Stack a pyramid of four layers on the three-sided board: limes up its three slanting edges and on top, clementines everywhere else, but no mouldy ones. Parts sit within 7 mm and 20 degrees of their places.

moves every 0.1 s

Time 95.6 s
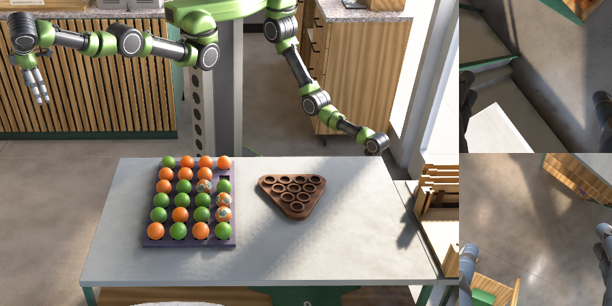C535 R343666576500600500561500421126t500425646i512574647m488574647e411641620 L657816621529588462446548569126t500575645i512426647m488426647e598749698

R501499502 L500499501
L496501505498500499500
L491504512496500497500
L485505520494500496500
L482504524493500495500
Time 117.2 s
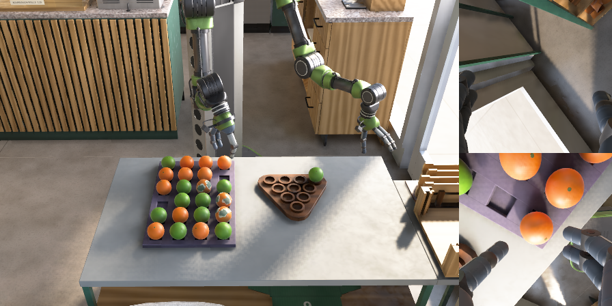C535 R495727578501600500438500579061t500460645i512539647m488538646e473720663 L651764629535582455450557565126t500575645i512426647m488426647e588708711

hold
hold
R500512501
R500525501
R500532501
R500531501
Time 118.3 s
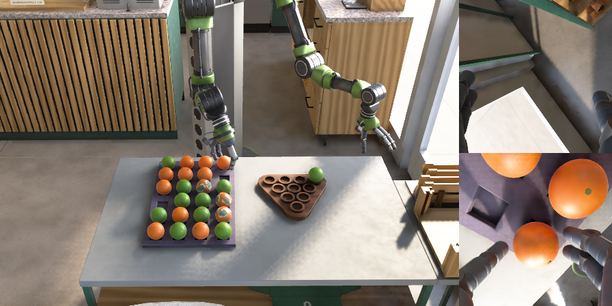C535 R495740578500600500439500579061t500460645i512539647m488538646e473721670 L651764629535582455450557565126t500575645i512426647m488426647e588708711

hold
Rt500504500i500496500m500496500
Rt500505500i500495500m500495500
Rt500505500i500495500
Rt500505500i500495500m500495500
Rt500505500i500495500m500495500
Rt500505500i500495500m500495500
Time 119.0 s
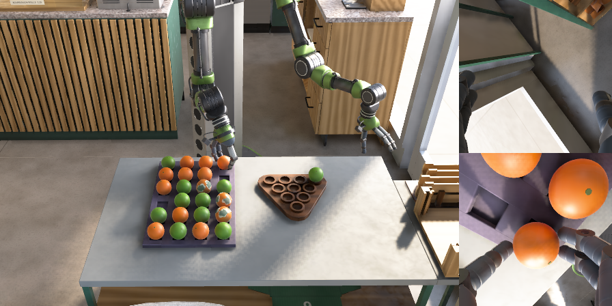C535 R495740578500600500439500579048t500467646i512532647m488532646e473721670 L651764629535582455450557565126t500575645i512426647m488426647e588708711

Rt500501500i500499500m500495500
Rt500503499i500498499m500498499
Rt500507498i500495499m500496499
hold
R500498500i500495499m500495499
R503490499500499500500t500506499
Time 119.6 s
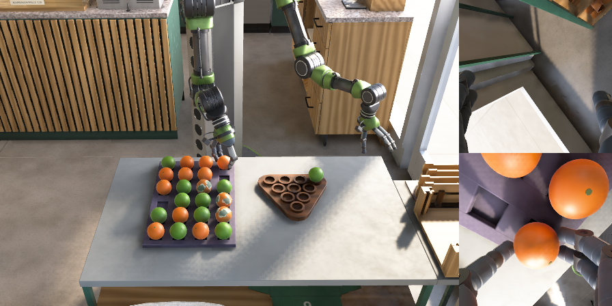C535 R495740578500600500439500579045t500469645i512531646m488531646e473721670 L651764629535582455450557565126t500575645i512426647m488426647e588708711

R508482496500498500500
R519475491500496500500
R531473485500495500500
R543474479500493500500
R552476474500492500500
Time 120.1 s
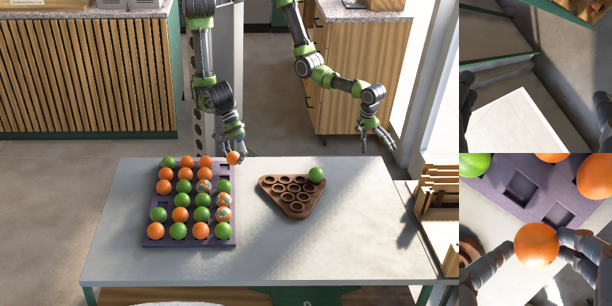C535 R505731573500600500434500575045t500469645i512531646m488531646e475719660 L651764629535582455450557565126t500575645i512426647m488426647e588708711

R558480471500492500500
R561482470500492500500
R562485470500492500500
R563486469499492500500
R563488469499492499500
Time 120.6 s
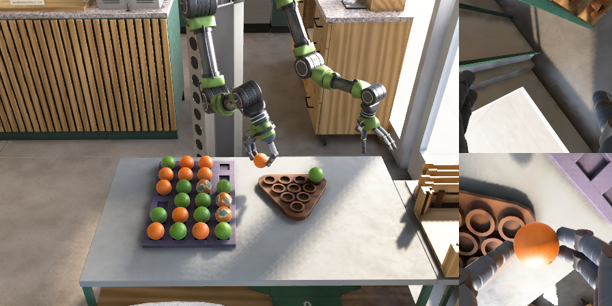C535 R526726561499600501427499568045t500469645i512531646m488531646e486712643 L651764629535582455450557565126t500575645i512426647m488426647e588708711

R563489469499492499500
R563491469500492499500
R562492469500492499500
R560495470499492499500
R555498473499492500500
